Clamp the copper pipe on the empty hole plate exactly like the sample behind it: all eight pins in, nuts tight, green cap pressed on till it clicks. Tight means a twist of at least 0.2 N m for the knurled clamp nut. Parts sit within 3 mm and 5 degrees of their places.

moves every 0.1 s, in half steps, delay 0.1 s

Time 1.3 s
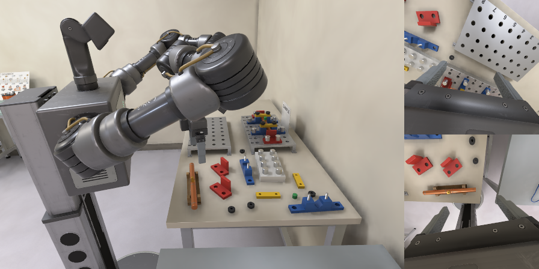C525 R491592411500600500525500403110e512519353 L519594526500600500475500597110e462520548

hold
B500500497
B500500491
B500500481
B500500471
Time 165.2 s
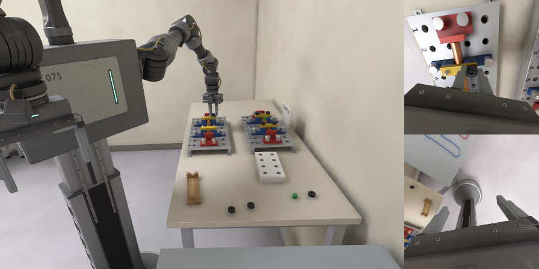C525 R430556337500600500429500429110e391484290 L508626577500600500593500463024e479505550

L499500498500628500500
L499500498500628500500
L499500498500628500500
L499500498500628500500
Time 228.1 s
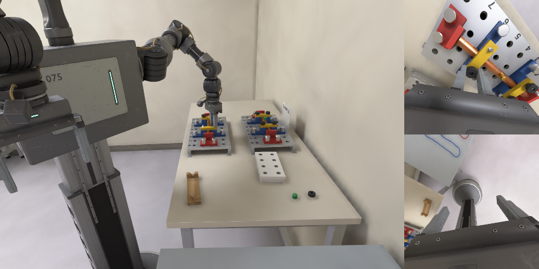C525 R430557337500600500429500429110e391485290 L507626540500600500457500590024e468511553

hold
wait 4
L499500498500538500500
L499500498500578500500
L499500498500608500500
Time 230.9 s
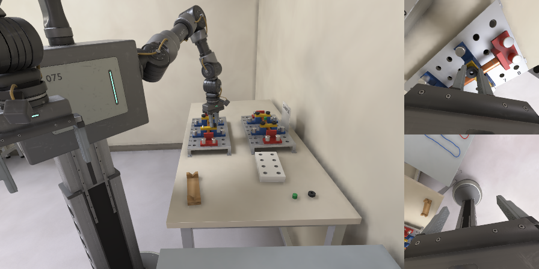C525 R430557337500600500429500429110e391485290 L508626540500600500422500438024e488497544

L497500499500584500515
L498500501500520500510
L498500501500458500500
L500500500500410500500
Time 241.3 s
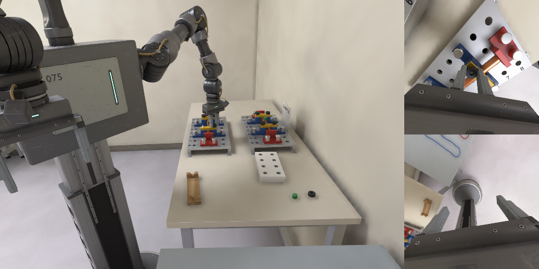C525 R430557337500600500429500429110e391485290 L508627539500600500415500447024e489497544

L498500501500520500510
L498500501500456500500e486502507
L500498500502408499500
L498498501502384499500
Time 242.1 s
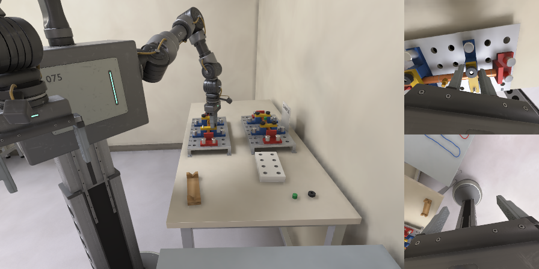C525 R430556337500600500429500429110e391485290 L507627540500600500473500404034e486498545

L500500500500374500500
L500500500500374500500
L500500500500376500500e481514510
L500500500500376500500
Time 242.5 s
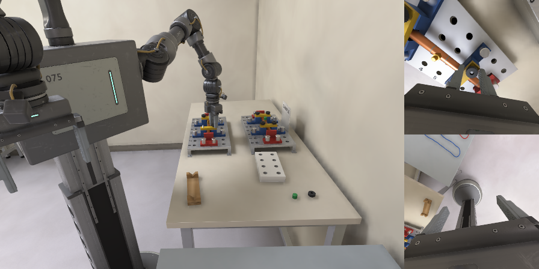C525 R430556337500600500429500429110e391485290 L507627540500600500557500418034e482500547

L500500500500374500500
L500498500500376500500e479514509
L500498500500376500500
L499500498500374500500
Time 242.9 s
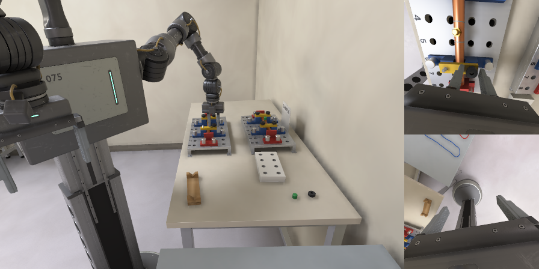C525 R430557337500600500429500429110e391485290 L508627540500600500600500492034e477503549

L499500498500378500500e484518508
L500500500500376500500
L500500500500374500500
L500500500498374501500e481518508
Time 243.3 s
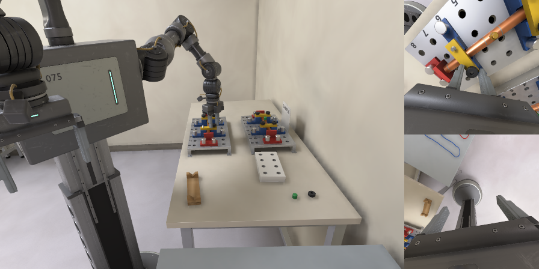C525 R430556337500600500429500429110e391484290 L507627539501600500577499563034e473506551

L500500500498376501500
L500500500500376500500
L500500500501376502500e486518507
L499500498500376500500
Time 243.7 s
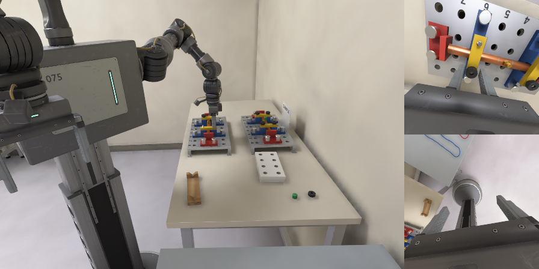C525 R430556337500600500429500429110e391485290 L507627540500600500489500599034e470509553

L500500500500386500500
L498500501500404500500
L500498500500440500500
L500498500500476500500
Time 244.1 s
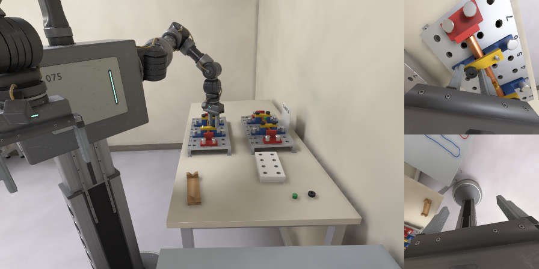C525 R430557337500600500429500429110e391485290 L507627540500600500424500565034e467513554

hold
L500500500
hold
L500500500500520500483
L500500500500556500500e502496499
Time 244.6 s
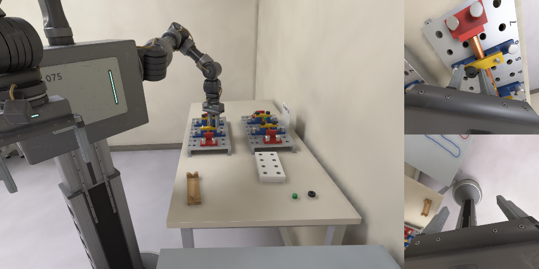C525 R430557337500600500429500429110e391485290 L507627540500600500422500562034e467513554

L499500498500590500500
L499500498500610500500
L499500498500620500500
L499500498500624500500e516484495
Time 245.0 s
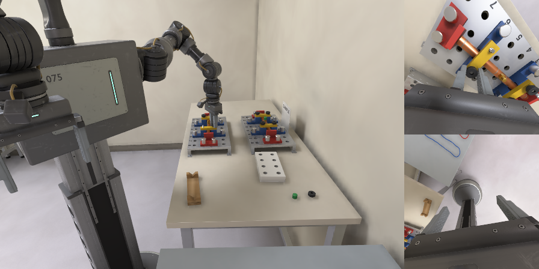C525 R430556337500600500429500429110e391485290 L508627540500600500465500594024e468511553

L499500498500624500492
L499500498500622500500
L499500498500622500500e517484493
L499500498500624500500
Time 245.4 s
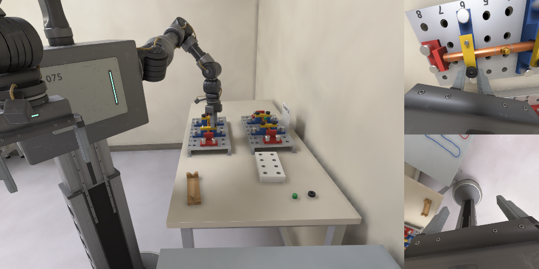C525 R430556337500600500429500429110e391485290 L508627540501600500539500592024e472507552

L499500498500624500500
L499500498500622500500e521490491
L499500498500620500500
L499500498500622500500
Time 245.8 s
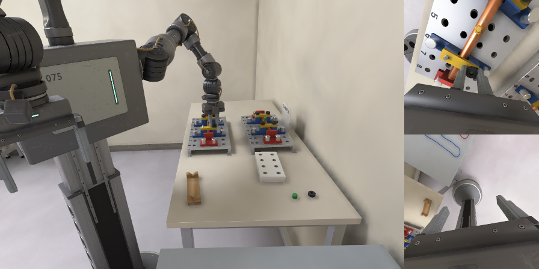C525 R430557337500600500429500429110e391485290 L508627540500600500598500519024e476504550

L499500498500622500500e521490491
L499500498500624500500
L499500498500622500500
L499500498500622500500e518490491
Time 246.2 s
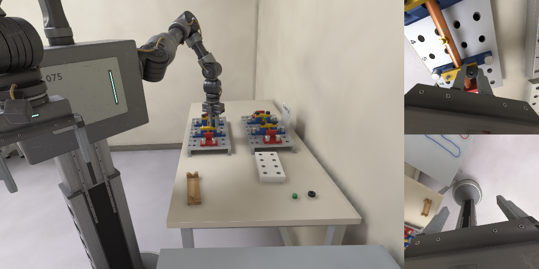C525 R430556337500600500429500429110e391485290 L508627540500600500578500438024e480502548

L499500498500614500500
L499500498500598500500
L497500499500584500500
L497500499500576500500
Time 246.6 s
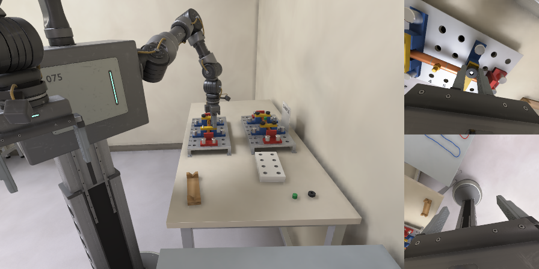C525 R430556337500600500429500429110e391485290 L508627540500600500511500401024e484499546

L497500499500570500500e505494497
L499500498500570500500
L497500499500570500500
L497500499500570500500
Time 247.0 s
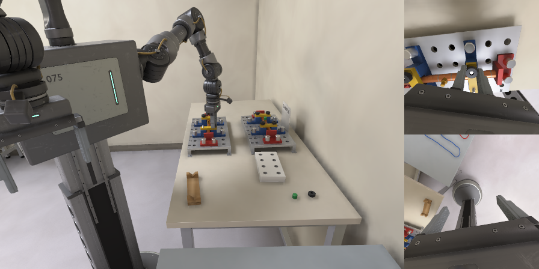C525 R430557337500600500429500429110e391485290 L508627540500600500460500408024e486498545

L497500499500570500500
L497500499500570500500e509498496
L498500501500570500500
L498500501500570500500
